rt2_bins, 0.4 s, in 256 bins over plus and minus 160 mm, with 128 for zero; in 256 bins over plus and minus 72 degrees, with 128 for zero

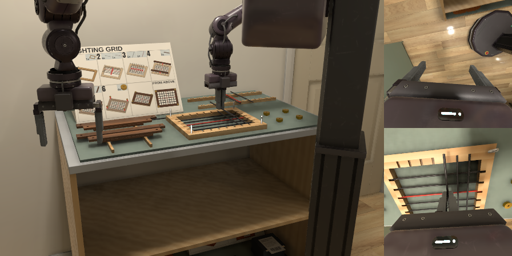R 310 -350 72, 0 0 -100, -73 -68 0, 4. L 450 329 162, 0 0 -100, -88 -47 0, 110. Base. Camera -87 990 463, 34 -88 -32, -94 -35 0

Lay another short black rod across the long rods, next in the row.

0 126 130 108 130 130 128 255 128 128 128 128 128 128 0 128 128 128
